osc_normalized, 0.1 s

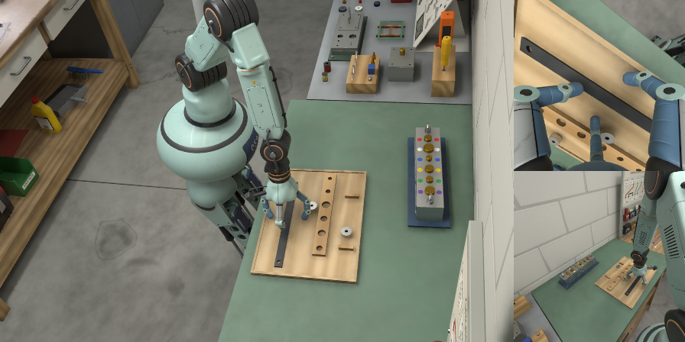R 269 -313 26, 2 -22 -97, -5 97 -22, 75, tips 0 -34 136, 45 20 143, -51 20 144. Base. Camera 613 -1221 1270, -27 63 -72, 96 23 -16

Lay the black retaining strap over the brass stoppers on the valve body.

[0.001, -0.002, -0.007, 0.000, 0.000, 0.000, 0.29, 0.000, 0.000, 0.000, -0.044, -0.028, -0.047, 0.000, 0.000, 0.000, 0.000, 0.000, 0.000]
